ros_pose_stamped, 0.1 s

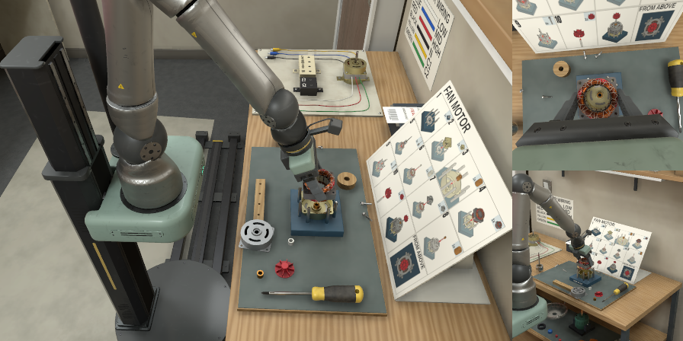R 439 -48 122, 42 1 -91, 1 -100 -1, 70. Base. Camera 342 -717 802, -5 72 -69, 100 5 -2
pose: {position: {x: 0.4391, y: -0.0482, z: 0.1221}, orientation: {x: -0.976, y: -0.004, z: -0.217, w: 0.006}}
gripper: {position: 0.0695}
base: {forward: 0.0000, left: 0.0000, turn_left: 0.000}

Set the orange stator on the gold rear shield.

pose: {position: {x: 0.4399, y: -0.0499, z: 0.1131}, orientation: {x: -0.977, y: -0.001, z: -0.214, w: 0.000}}
gripper: {position: 0.0604}
base: {forward: 0.0000, left: 0.0002, turn_left: 0.000}
